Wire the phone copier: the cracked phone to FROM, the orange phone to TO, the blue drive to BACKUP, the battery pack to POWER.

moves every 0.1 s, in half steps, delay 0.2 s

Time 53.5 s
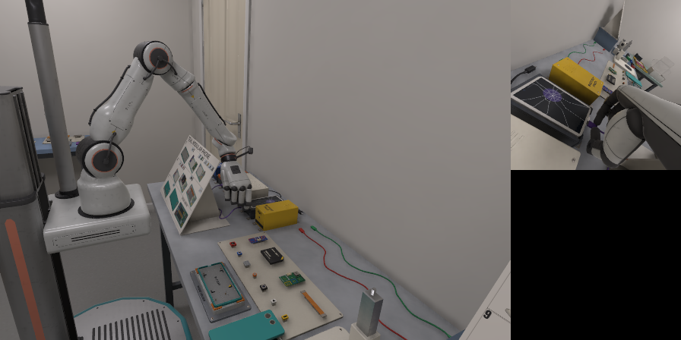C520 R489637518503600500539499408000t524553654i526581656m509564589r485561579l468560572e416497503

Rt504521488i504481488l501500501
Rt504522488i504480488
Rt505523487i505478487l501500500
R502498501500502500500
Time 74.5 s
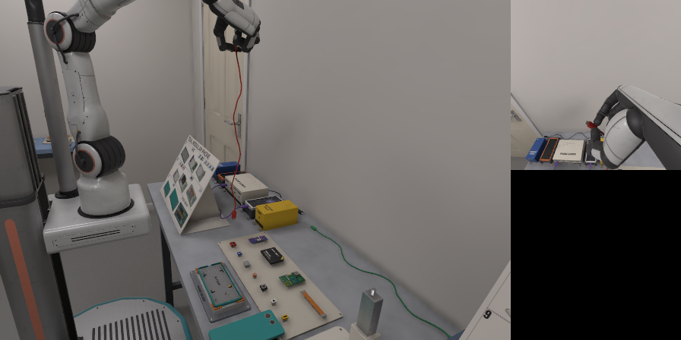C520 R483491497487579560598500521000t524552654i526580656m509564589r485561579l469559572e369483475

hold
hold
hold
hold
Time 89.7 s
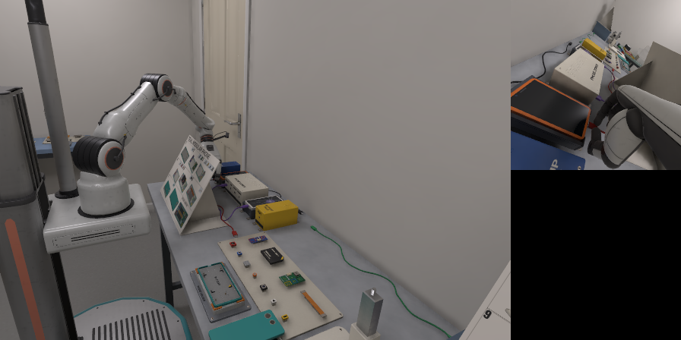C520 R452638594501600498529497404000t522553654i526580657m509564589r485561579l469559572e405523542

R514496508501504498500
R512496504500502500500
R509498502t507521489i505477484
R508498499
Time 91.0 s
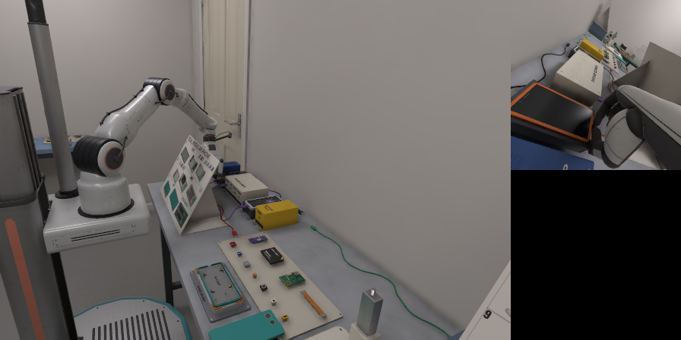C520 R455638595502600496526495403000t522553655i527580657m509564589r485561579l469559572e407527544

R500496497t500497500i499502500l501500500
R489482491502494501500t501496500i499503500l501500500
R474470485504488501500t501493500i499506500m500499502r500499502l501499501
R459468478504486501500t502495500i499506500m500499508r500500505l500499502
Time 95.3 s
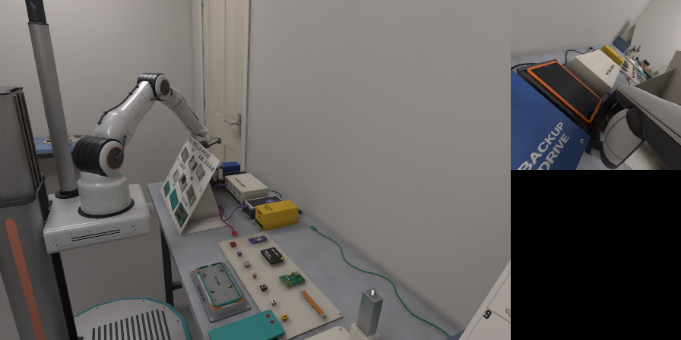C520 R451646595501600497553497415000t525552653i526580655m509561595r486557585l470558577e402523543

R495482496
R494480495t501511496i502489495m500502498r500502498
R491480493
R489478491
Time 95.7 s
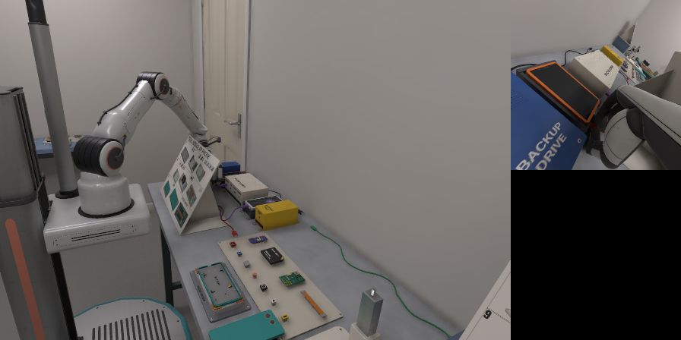C520 R451645595501600497553497415000t525552654i526580656m509562591r486558581l469559573e402522542

R485476490m500501499r499502499
R482480491
R488486493
R495494496
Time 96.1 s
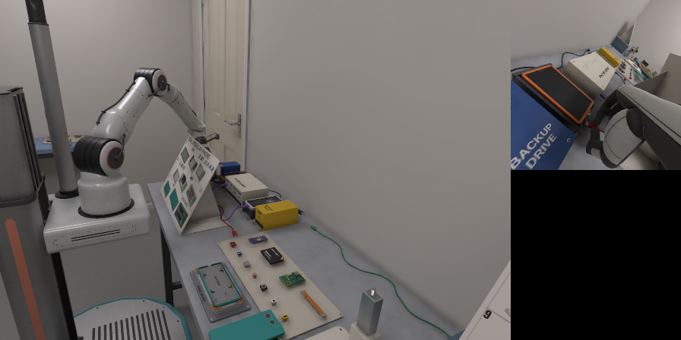C520 R448640593501600497553497415000t525552654i527580656m509564589r486560580l469559573e400518540

hold
hold
R502496497500506500500
R507494498500512500500
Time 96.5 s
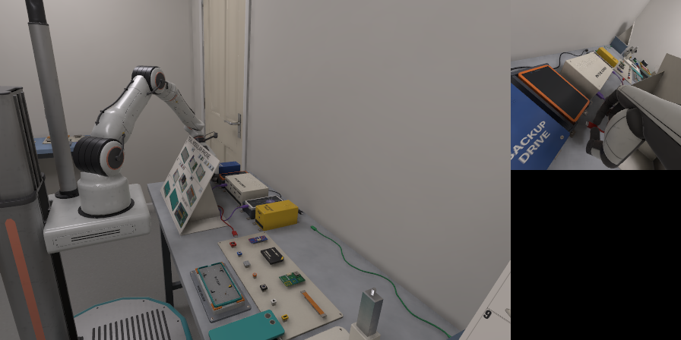C520 R447639593501600497553497415000t525552654i527580657m509564589r485561579l469559573e399517539

R507494498501516498500
R507496498501516498500
R507494498503516500500
R507494498503514500500
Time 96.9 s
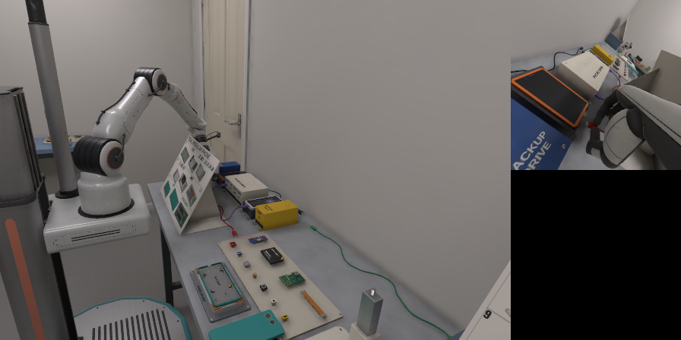C520 R448638593502600497545497411000t525552654i527580657m509564589r485561579l469559573e400518540

R507494498501514498500
R504494498501514498500
R502496497
hold
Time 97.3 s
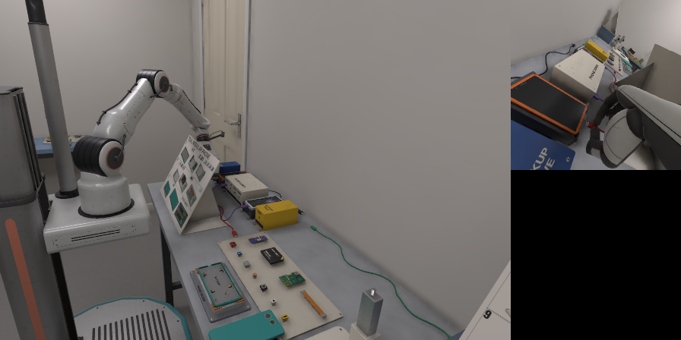C520 R449637593502600498535497406000t525552654i527580657m509564589r485561579l469559573e402520540

hold
R501500498500502500500
R506500499500504500500
R507500501500504500500
R506498499
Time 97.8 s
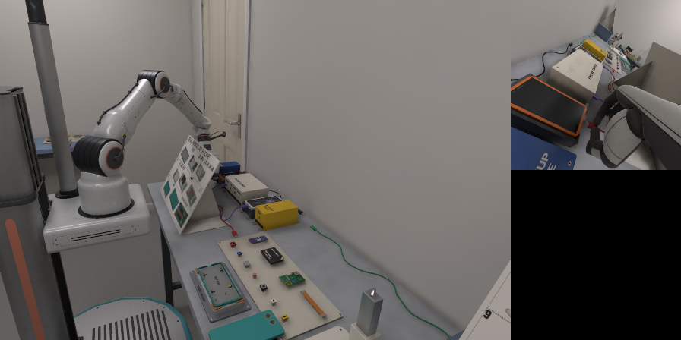C520 R450637593502600498532498405000t525552654i527580657m509564589r485561579l469559573e403521540

R504498501
R506498502
R507498501
R507498501
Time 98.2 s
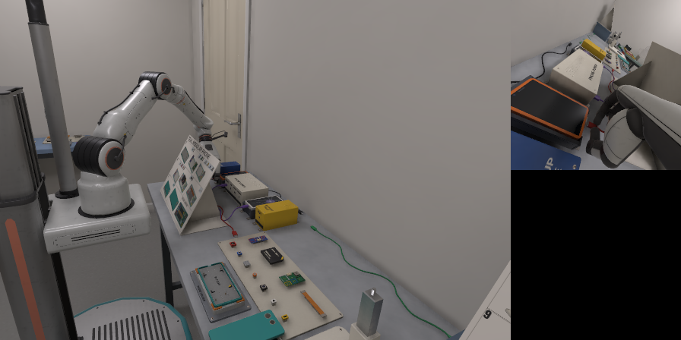C520 R451637594502600498531498405000t525552654i527580657m509564589r485561579l469559573e404522541

hold
hold
hold
Rt503516492i503483490m500500501
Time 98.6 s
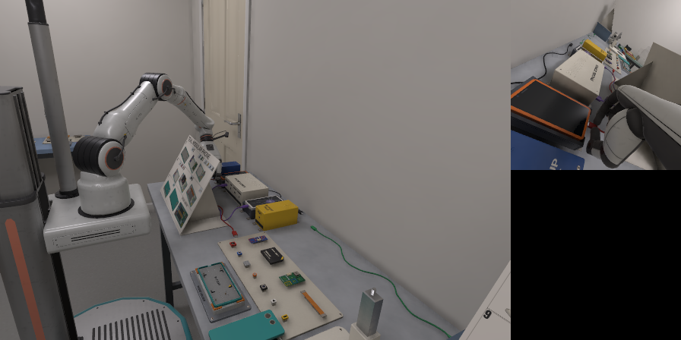C520 R452638594502600498531497405000t525552654i527580657m509564589r485561579l469559573e405523542

Rt503521489i503479486
Ri501479486
Rt504523488i498478486
R503498500500502500500m500500499
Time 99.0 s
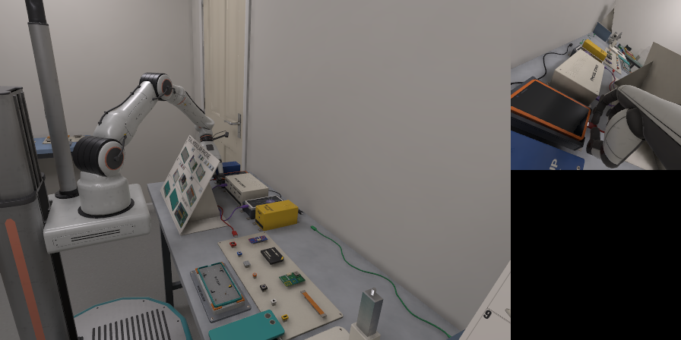C520 R453637594502600498531498405000t524553654i531579656m509564590r485561579l469559573e405523541

R503498500500506500500
R504498501500506500500
R506500502500506500500
R508500503498506499500
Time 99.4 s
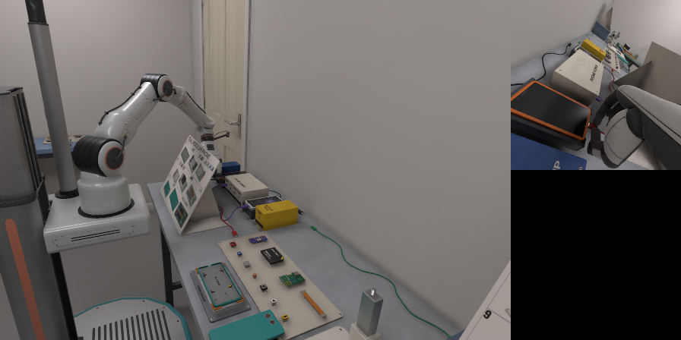C520 R453637594502600498528497404000t523552655i527580657m509564589r485561579l469559573e405524542

R509498505498506499500
R509498505
R509498505501504498500
R510498503
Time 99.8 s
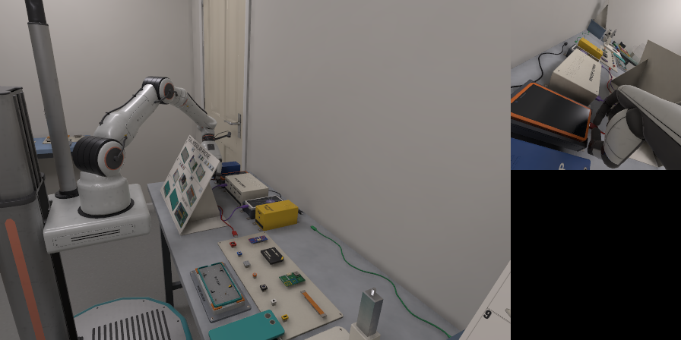C520 R453637595502600497524496403000t522553655i527580657m509564589r485561579l469559573e406526543

R513498503500500500500
R516498502t508523487
hold
R512500501
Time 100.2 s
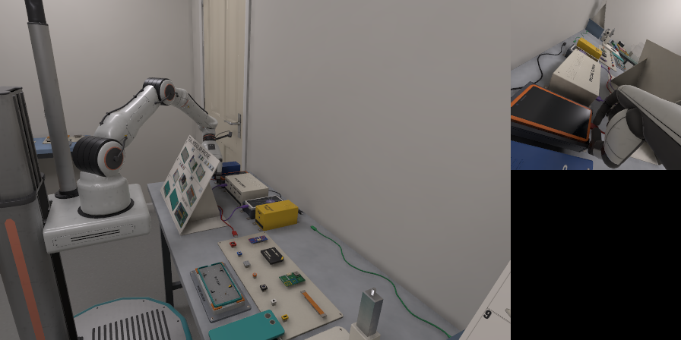C520 R454637596503600496522496403000t521553655i527580657m509564589r485561579l469559573e407527544

hold
R510500500498500499500
hold
hold
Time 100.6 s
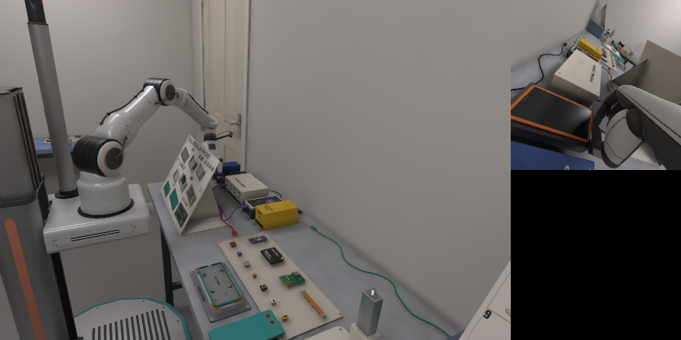C520 R455637596503600496522496403000t522553654i527580657m509564589r485561579l469559573e407528544

hold
Rt509521489i504478485
R506502499t504511495i501489494
R504502498t499500500i501500500
Rt500499500i501501500
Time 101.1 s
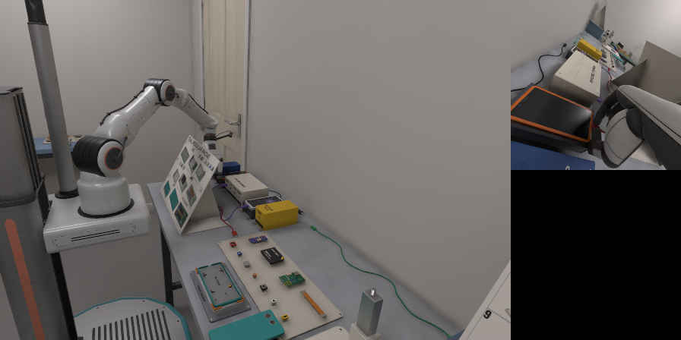C520 R455637596503600496522495403000t522553654i526580657m509564589r485561579l469559573e407528544

R500498497502498501500t500498500i501502500
R491486493503492502500t501497500i500502500
R480474487503486502500t501496500i500503500
R462470478503484502500t502495500i499506499m500498507r500499502l501498505
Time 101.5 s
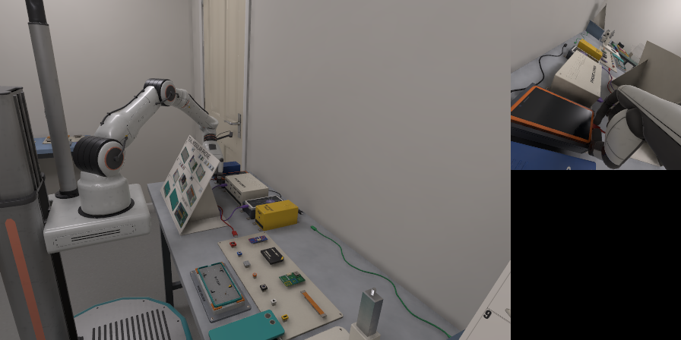C520 R455637596503600496523495403000t521552654i527582658m509564589r485561579l469559573e407528544

R450476473504482501500i499504499m500499508r500497509l500498504
R453482476504486501500i499502499m500500508r500498506l501497505
R465486480503490502500t501499500i499500500m500500508r501496506l501499506
R483492489m500499507r500498505
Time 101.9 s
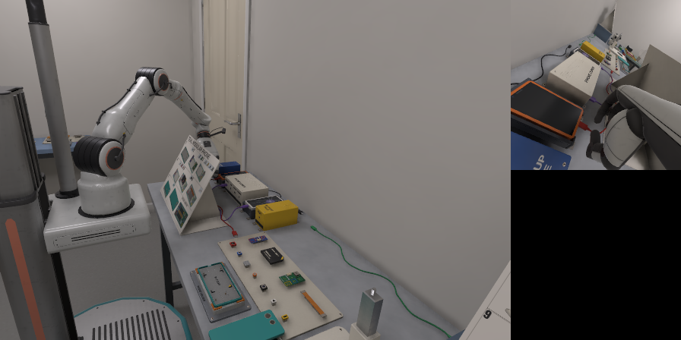C520 R448632592502600500534499406007t523547654i526587657m509562595r486559583l469557576e401516538

R494496495499498502500m499499506r500498504l501500505
Rr500500503
Rm500500502r500501502
R503502500r500501502l500500501
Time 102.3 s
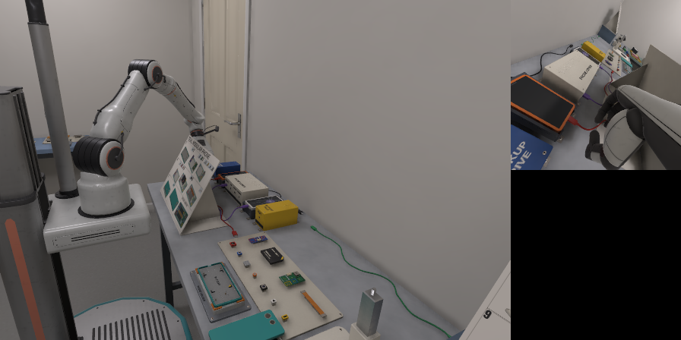C520 R443631590501600501539501408008t524546654i525588657m509562604r486556591l470556582e398511534

R518510506502498501500
R531520512503496502500
R530522513503496505500
R519522508502496504500
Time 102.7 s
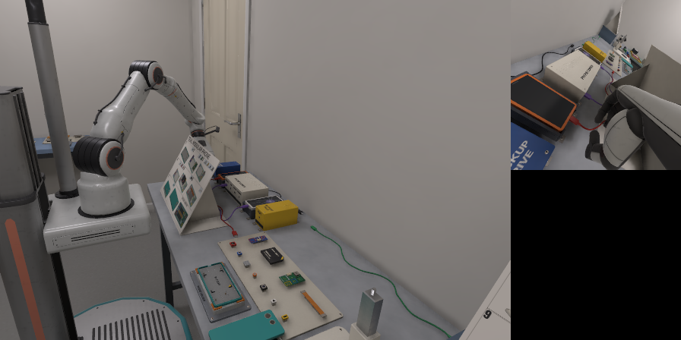C520 R445632591501600501540501408008t524546654i525588657m509562605r486557593l470556584e399513535

R512520504
R507518501
R503508500
hold
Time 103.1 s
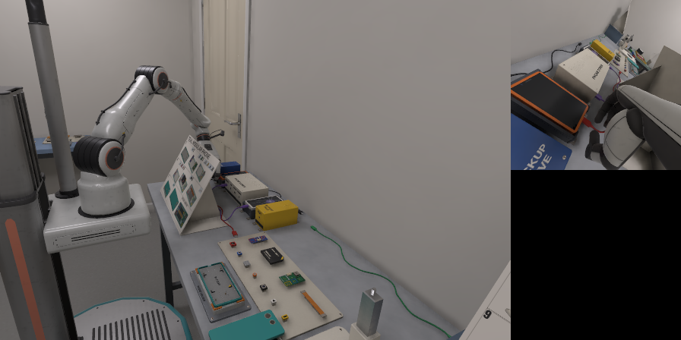C520 R449637593498600502542503409008t524546654i525588657m509562605r486557593l470556585e403517538

hold
Rt500503500i500497500
Rt500505500i500495500
Ri500495500
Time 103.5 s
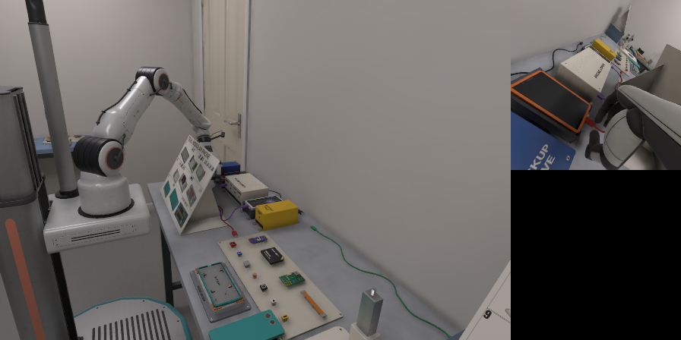C520 R450639593498600502542503409008t524546654i525588657m509562605r486557593l470556585e403517538

Rt500503501i500495500
Rt501502501i501494500
Rt500503500i501494500
Rt500504499i501494499
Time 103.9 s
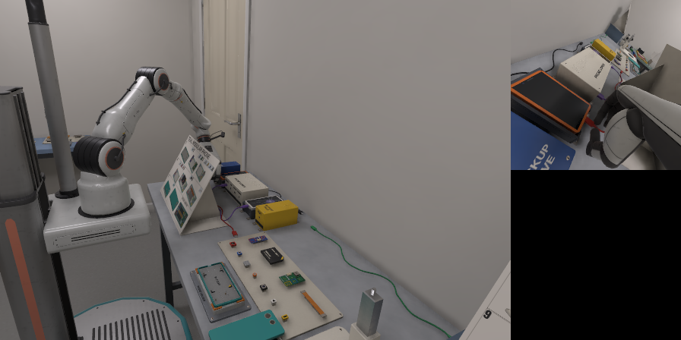C520 R450639593498600502542503409000t524551655i526582657m509562605r486557593l470556585e403517538

Rt500504499i500499499
Rt500504500
Rt500502498i500496498
Rt501505497i501491496m500500496r500501497l501500497
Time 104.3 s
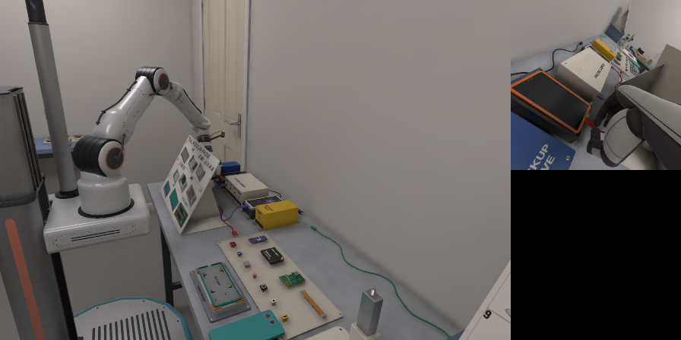C520 R450639593498600502542503409000t524554655i526578657m509562605r486557593l470556585e403517538

Rt501507496i502490495m500499495r500500496l501501496
Rm500500495r500500496
R501498498501502498500i501491496m500500495r500500496l501501496
R503498500501504498500m500500495r500500496
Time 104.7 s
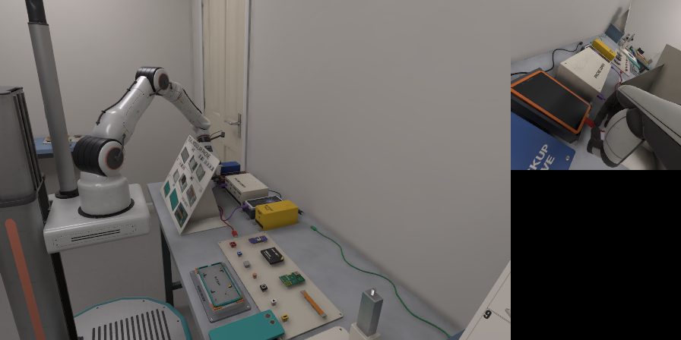C520 R450639593498600502542503409000t524555654i526576656m509561601r486557590l470556581e403517538

R504496498500504500500t502509496i502490495m500500496r500501496l501501497
R506496499500504500500t502512494i503488493m500500496r500501496l500501497
R506498502502504501500t502514493i503486492m500500496r500501496l500501497
R506498505502504501500t502515492i502485491m500500496r499501496l500501497
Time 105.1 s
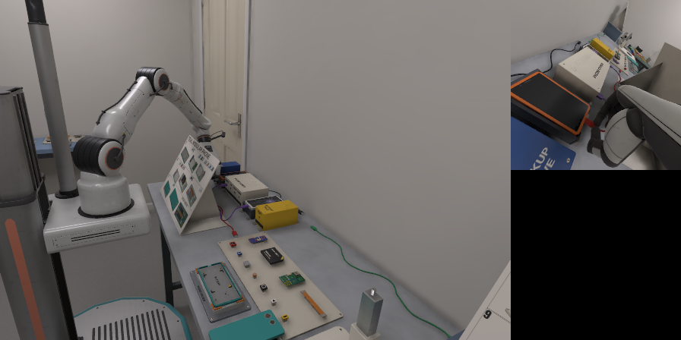C520 R450638593499600503539503408000t524555654i526575657m509562596r486557585l470557577e403518538

R509496505500504500500t503516492i501483490m500501497l500501497
R511498506t503517491i501482489m500501497r499502498
R511498506500500500500t503517491m500502498
R510498503r500502499l500500499
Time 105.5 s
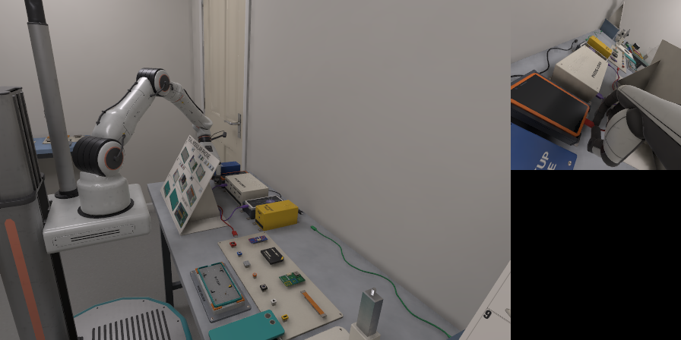C520 R450638593499600503536503407000t524556654i528575656m509562591r486558581l469559573e404519539

R513498503
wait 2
R509498502t504514493i503485491m500500501l500500501
R507498501t503505497i501496496m500500503r500499502l502497503
R506498499t502494500i499508499m499499508r500497509l501498506
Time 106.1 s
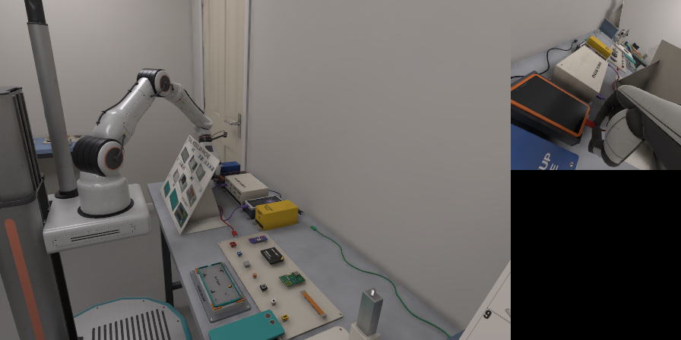C520 R451639594499600503535503406000t522556654i526575656m510564589r486560580l469559572e404519539

Rt502490502i498512500m499497512r500497512l501498507
Rt502489502i498512501m500499507l500499505
R500494497t502492501i499506501m500500503r500500506
R482478491498498499500t501498500m500500503l500500502
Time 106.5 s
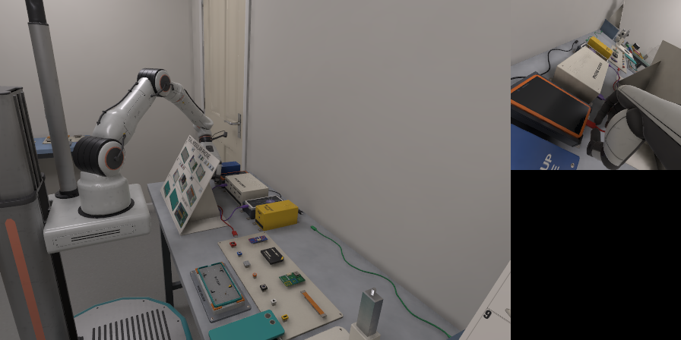C520 R451638594499600503536503407000t523551654i526582655m509562597r486557588l469557578e404519539

R467462484497496498500t500501500i500499500m500500503l501500502
R461462482498496496500m500500503l501500502
R465472480498496496500m500500503l501500502
R477484487l500500502
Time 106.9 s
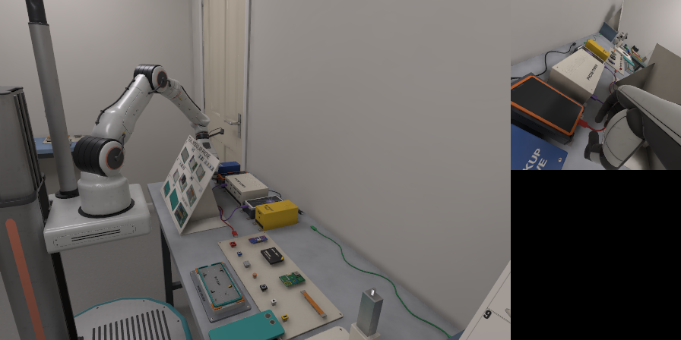C520 R447633592500600502538502407009t525545655i525588657m509562603r486557594l470556582e402515537

R492494494497500500500
hold
hold
R520492480502510501500t500498500i500501500
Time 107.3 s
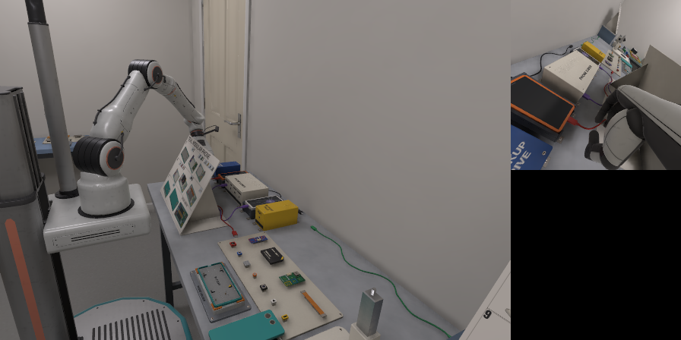C520 R443631590501600501539500408008t525545655i525588657m509561605r486557594l470556584e398511534

R540486458503520500500
R552484437503528500500
R553486422503532500500
R551486413502536501500
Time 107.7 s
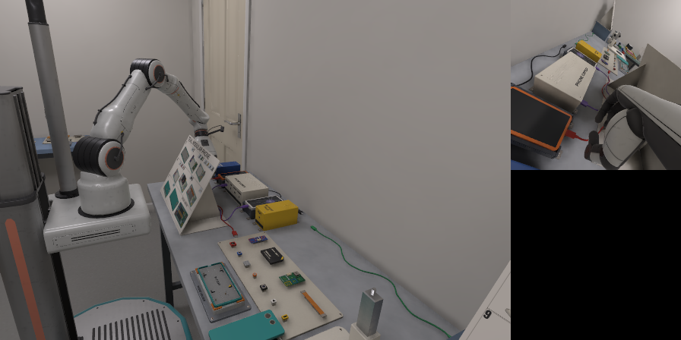C520 R449629584501600502530501404010t525544655i525589657m509561605r486557594l470556584e401510532

R542490411502536501500
R537492410500534500500
R535494410499534502500
R535496410499536502500
